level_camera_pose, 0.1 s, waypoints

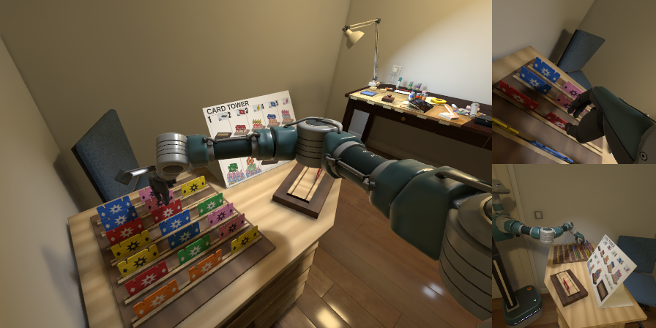R -229 448 477, 1 100 0, -64 0 77, 17, tips 15 31 124, 24 63 125, 7 62 125, -10 40 66, -22 39 60. Base. Camera 544, 1 56 83, 100 -2 0
R443612369501600500436500577017t500500500i500500500m500500500r500500500l500500500 B500500500

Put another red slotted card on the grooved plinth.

R443615369500600500436500577016t500502500i500498500m500498500
